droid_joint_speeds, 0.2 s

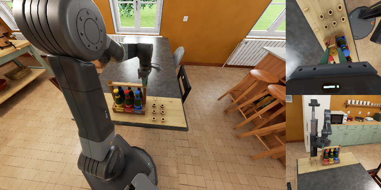R joints 65 26 84 0 71 98, 201 -449 307, 0 0 -100, -31 95 0, 29. Torso joints 466. Base. Head -49 48. Camera -118 -62 745, 44 -50 -74, -75 -66 0

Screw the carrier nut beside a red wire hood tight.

[0.01, 0.00, 0.00, 0.00, 0.00, 2.08, 0.84, 0.000, 0.000, 0.000, 0.00, 0.00, 0.00]
